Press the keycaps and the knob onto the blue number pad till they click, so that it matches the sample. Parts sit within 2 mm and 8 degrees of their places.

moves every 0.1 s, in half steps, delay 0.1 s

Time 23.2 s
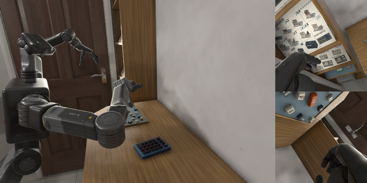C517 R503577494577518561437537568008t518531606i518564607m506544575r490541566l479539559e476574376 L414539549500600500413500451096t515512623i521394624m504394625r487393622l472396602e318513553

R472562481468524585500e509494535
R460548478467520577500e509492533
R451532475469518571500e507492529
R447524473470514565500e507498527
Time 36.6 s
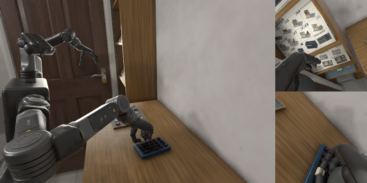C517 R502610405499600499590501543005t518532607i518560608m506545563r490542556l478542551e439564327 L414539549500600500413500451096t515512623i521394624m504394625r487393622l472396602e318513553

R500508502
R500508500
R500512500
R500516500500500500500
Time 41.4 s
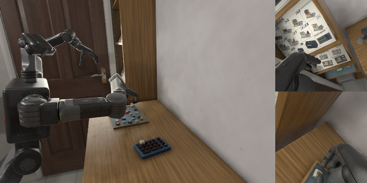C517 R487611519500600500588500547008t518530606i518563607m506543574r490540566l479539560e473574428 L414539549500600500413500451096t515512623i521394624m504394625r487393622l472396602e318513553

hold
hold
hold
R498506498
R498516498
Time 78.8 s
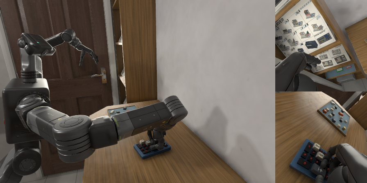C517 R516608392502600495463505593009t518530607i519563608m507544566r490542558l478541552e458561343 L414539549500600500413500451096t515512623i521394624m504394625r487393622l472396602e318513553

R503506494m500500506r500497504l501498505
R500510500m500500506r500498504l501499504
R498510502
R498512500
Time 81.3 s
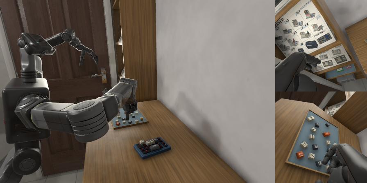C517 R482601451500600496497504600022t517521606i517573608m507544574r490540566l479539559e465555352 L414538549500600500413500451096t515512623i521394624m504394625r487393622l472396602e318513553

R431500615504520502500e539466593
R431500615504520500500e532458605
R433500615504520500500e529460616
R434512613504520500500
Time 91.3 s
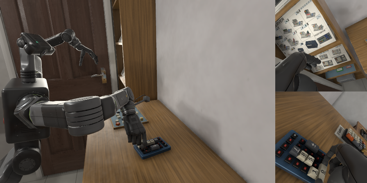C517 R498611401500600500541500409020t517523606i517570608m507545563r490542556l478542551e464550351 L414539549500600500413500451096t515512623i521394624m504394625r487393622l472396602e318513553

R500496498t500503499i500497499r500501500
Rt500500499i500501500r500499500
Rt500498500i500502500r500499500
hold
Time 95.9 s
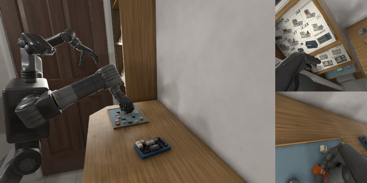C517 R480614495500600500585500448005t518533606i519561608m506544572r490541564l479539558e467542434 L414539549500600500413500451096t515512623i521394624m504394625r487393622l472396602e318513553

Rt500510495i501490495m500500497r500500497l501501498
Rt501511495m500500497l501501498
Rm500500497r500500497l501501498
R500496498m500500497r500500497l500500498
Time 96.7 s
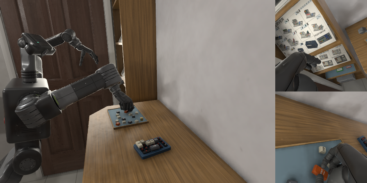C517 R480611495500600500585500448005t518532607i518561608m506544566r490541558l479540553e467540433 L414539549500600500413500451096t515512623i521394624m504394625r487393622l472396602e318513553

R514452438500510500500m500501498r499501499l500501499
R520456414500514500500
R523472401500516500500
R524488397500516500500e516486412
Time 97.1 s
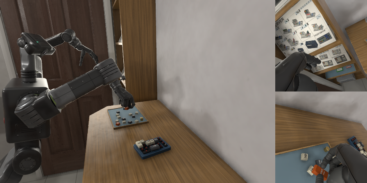C517 R483601480500600500581500441005t518532607i518561608m506545563r490542557l478541552e471533417 L414539549500600500413500451096t515512623i521394624m504394625r487393622l472396602e318513553

R524496397500516500500e512492414
R522498397498518500500e508496417
R523498399498518500500e506502415
R524498397500516500500e502506411
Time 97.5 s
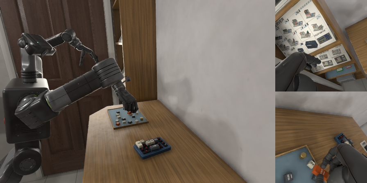C517 R488601461500600500574500433005t518532607i518561608m506545563r490542556l478541551e472532403 L414539549500600500413500451096t515512623i521394624m504394625r487393622l472396602e318513553

R524498397500516500500e496506412
R524500397498516500500e492510414
R525498399498516500500e488514415
R523498399500516500500e482514413
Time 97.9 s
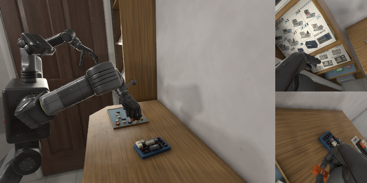C517 R493601439500600500565500424005t518532607i518561608m506545563r490542556l478541551e472534383 L414539549500600500413500451096t515512623i521394624m504394625r487393622l472396602e318513553

R523498399500518500500e478518414
R523498399498518500500e474520416
R523498399498516500500e470524420
R523498401500516500500e469530427
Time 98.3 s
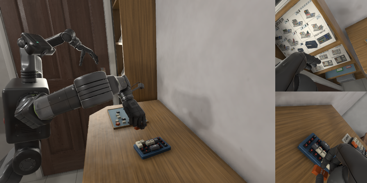C517 R499601415500600500554500416005t518533607i518561608m506545563r490542556l478541551e465539360 L414539549500600500413500451096t515512623i521394624m504394625r487393622l472396602e318513553

R523500401500516500500e467534431
R521504408498516498500e468534439
R515516430498512498500e476528456
R510526455498508500500
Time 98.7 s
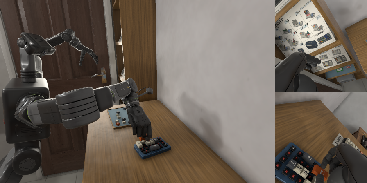C517 R504602395500600500544500410005t518533607i518561608m506545563r490542556l478541551e459546346 L414539549500600500413500451096t515512623i521394624m504394625r487393622l472396602e318513553

R504524480
R500518496
R498508502500500498500
hold
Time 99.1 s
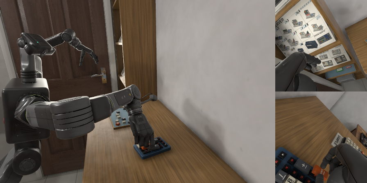C517 R505607390499600500542500409005t518532607i518561608m506545563r490542556l478541551e458548345 L414539549500600500413500451096t515512623i521394624m504394625r487393622l472396602e318513553

hold
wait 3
R498498502
R498498504
hold
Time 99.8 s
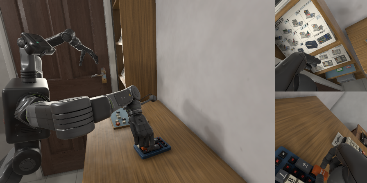C517 R505607391500600500542500409005t518532607i518561608m506545563r490542556l478541551e458548345 L414539549500600500413500451096t515512623i521394624m504394625r487393622l472396602e318513553

hold
hold
R498502500500498500500
R500508500
R500510500
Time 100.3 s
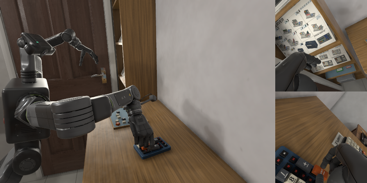C517 R505608391500600500542500409005t518532607i518561608m506545563r490542556l478541551e458548345 L414539549500600500413500451096t515512623i521394624m504394625r487393622l472396602e318513553

R500508500
R498508500
R498508500t500508496i502492496r500501499
Rt500503499i501497499
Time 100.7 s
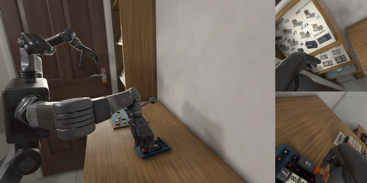C517 R505610391500600500542500409005t518533607i518561608m506545563r490542556l478541551e459549345 L414539549500600500413500451096t515512623i521394624m504394625r487393622l472396602e318513553

Rt500499500i500501500r500499500
Rt500498500r500499500
Rt500497501i499502500
Rt500498500
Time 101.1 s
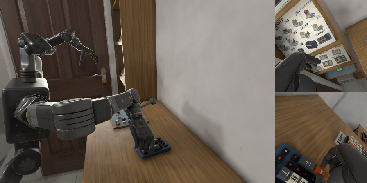C517 R505610391500600500542500409006t518532606i518562608m506545563r490541556l478541551e459549345 L414539549500600500413500451096t515512623i521394624m504394625r487393622l472396602e318513553

R498498500t500498500
R498488500t500498500i500501500
R496480502
R486482517506500503500t500500501m500499503r500499502l500499501
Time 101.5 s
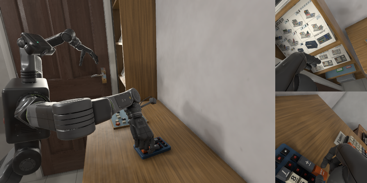C517 R505610391500600500542500409009t518530606i518563608m506545563r490541556l478541551e459549345 L414539549500600500413500451096t515512623i521394624m504394625r487393622l472396602e318513553

R477492528513498507500t500501500m500499506r500499506l500499503
R484500522511498505500m500500507r500499505l500499503
R495506507504500502500m500500506l501499506
R498510502m500500506r500500502
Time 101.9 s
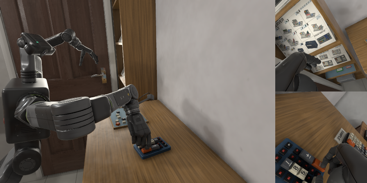C517 R502608395497600506543507410009t518530607i518564608m506544568r490540561l478540554e458549345 L414539549500600500413500451096t515512623i521394624m504394625r487393622l472396602e318513553

R498510500m500499504r500500502l501499504
R498514500m500500502r500500502
R500516500m500500501r500500502l500500501
R500514500r500500502
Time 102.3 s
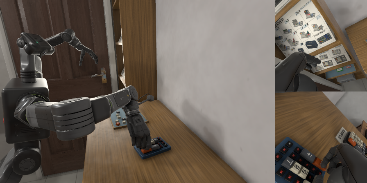C517 R502609395498600506543507410007t518531606i518563606m506543573r490540563l479539559e459549345 L414539549500600500413500451096t515512623i521394624m504394625r487393622l472396602e318513553

hold
Ri499502503
Ri499502504
R500510502
R500500502i499503504
R498486504i499503504e498488502
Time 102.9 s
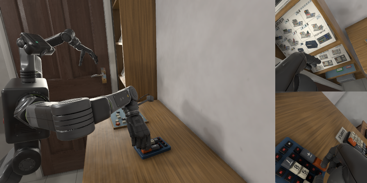C517 R502609395498600506543506410007t518531606i518563606m506543574r490540565l479539559e459549345 L413539549500600500413500451096t515512623i521394624m504394625r487393622l472396602e318513553

R498476520500494502500i499502503
R496468543500486500500i500499500
R493466579498476500500i501498498
R492468611498466498500r500500501
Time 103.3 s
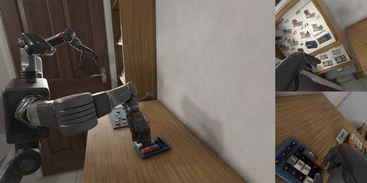C517 R502605400497600506547507412009t518531606i517565610m506543574r490540565l479539559e460546348 L414539549500600500413500451096t515512623i521394624m504394625r487393622l472396602e318513553

R490480630498462498500e539454591
R490492631498460498500e536460599
R491498633500460498500e530466602
R490498632500460498500
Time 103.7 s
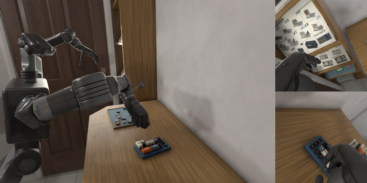C517 R500601426497600502569504428008t518530606i518564608m506543574r490540566l479539559e468537367 L414539549500600500413500451096t515512623i521394624m504394625r487393622l472396602e318513553

R488498632500458498500
R488498632500458498500
R490498630502460496500e507494598
R490500632502460496500e501496598
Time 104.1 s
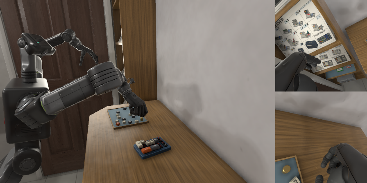C517 R498601454497600500587503452008t518530606i518564608m506543574r490540566l479539559e473533390 L414539549500600500413500451096t515512623i521394624m504394625r487393622l472396602e318513553

R490512628502460498500e499508597
R491526619502462498500e498520589
R494534589502472496500
R497532557502482496500
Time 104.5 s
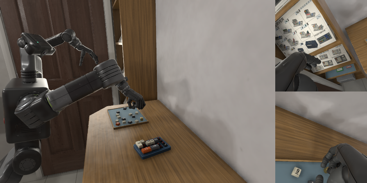C517 R495604482499600499598501479008t518530606i518564608m506543574r490540566l479539559e472535411 L414539549500600500413500451096t515512623i521394624m504394625r487393622l472396602e318513553

R500522524502490498500
R500516504502496500500
R502508496
hold
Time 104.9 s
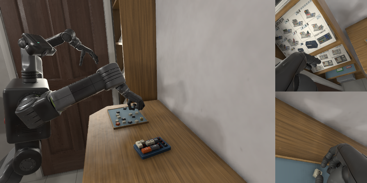C517 R495610490500600500599500488008t518530606i518564608m506543574r490540566l479539559e473538417 L414539549500600500413500451096t515512623i521394624m504394625r487393622l472396602e318514553

hold
hold
R500498496
hold
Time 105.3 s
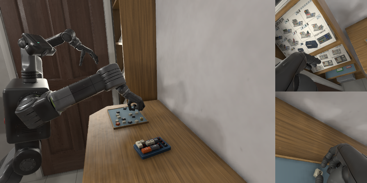C517 R495611490500600500599500488008t518530606i518564608m506543574r490540566l479539559e473539417 L414539549500600500413500451096t515512623i521394624m504394625r487393622l472396602e318514553

R500502496
R500512496
R500518496500502500500
R500514496
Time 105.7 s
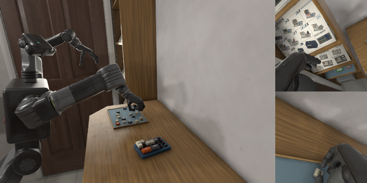C517 R495612490500600500599500488008t518530606i518564608m506543574r490540566l479539559e473540417 L414539549500600500413500451096t515512623i521394624m504394625r487393622l472396602e318514553

hold
R498500498
Rt500502500i500497500
Rt499504500i500495500
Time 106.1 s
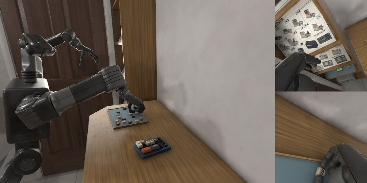C517 R495614490500600500599500487008t518530606i518564608m506543574r490540566l479539559e473541417 L414539549500600500413500451096t515512623i521394624m504394625r487393622l472396602e318514553

Ri500495500
Rt500503500i501494500
Rt501502498i501496497r500500499
Rt501506496i501493495m500500497r500500497l500500498
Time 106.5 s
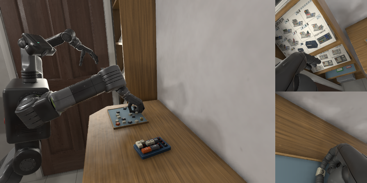C517 R495614490500600500599500487005t517532607i518561609m506543574r490540566l479539559e473541417 L414539549500600500413500451096t515512623i521394624m504394625r487393622l472396602e318514553

Rt501510494i501490493l501500497
Ri502491495m500500497r500500497
Rt501511495i502489495m500500497r500500497l501501497
Rm500500497r500500497
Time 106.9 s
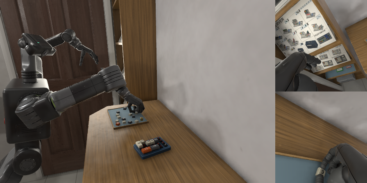C517 R495614490500600500599500487005t518532607i518560608m506543571r490540563l479539557e473541417 L414539549500600500413500451096t515512623i521394624m504394625r487393622l472396602e318514553

Rm500500497r500500497l500500498
Ri502489494m500500497r500500497l500500498
hold
R500500496m500500497r500501498l500501498
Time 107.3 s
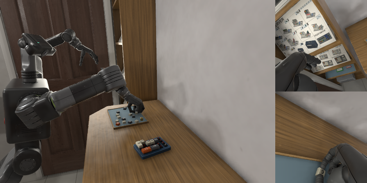C517 R495614490500600500599500487005t518532607i518560609m506543567r490540559l479540554e473541417 L414539549500600500413500451096t515512623i521394624m504394625r487393622l472396602e318514553

R499500494
hold
Rm500501498r500501499l500501499
hold
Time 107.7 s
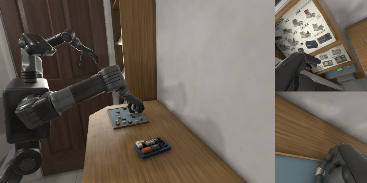C517 R495614489500600500599500487005t518532607i518560609m506543564r490541558l479541552e473541417 L414539549500600500413500451096t515512623i521394624m504394625r487393622l472396602e318514553

hold
R500486498m500501499r499501499
R499472494
R502460482502496500500e496472474
R507456463500492500500e498470456
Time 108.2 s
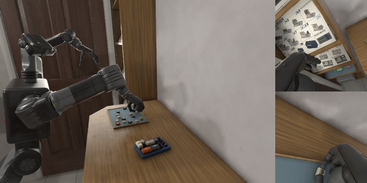C517 R495611489500600500599500487006t518532607i518560609m506545562r490542556l478542551e473538414 L414539549500600500413500451096t515512623i521394624m504394625r487393622l472396602e318513553

R514452432500488500500e502474419
R519456408500484500500e502480391
R524472393500482500500e498492376
R524488391500480500500e494510374
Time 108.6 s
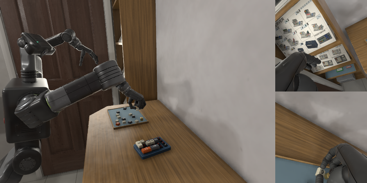C517 R499601473500600500600500497006t518532607i518560609m506545562r490542556l478542551e473534393 L414539549500600500413500451096t515512623i521394624m504394625r487393622l472396602e318513553

R524496391500480500500e486518373
R522498389500480500500e476526372
R522498389500480500500e466532375
R522500389500480500500e456538380
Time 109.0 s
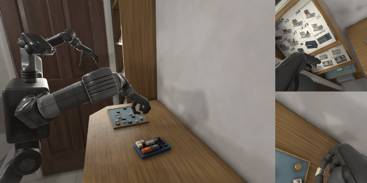C517 R504601450500600500599500512006t518532607i518560609m506545562r490542556l478542551e468539365 L414539549500600500413500451096t515512623i521394624m504394625r487393622l472396602e318513553

R522498391500480500500
R522498391498480500500
R524498391498480500500
R522500393500482500500
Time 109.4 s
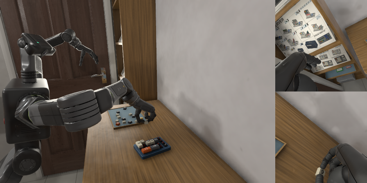C517 R509601426500600500596500527006t518532607i518560609m506545562r490542556l478542551e456551342 L414539549500600500413500451096t515512623i521394624m504394625r487393622l472396602e318514553

R522500395500482500500
R521502402500482500500
R515514424498486500500
R509526451498490500500
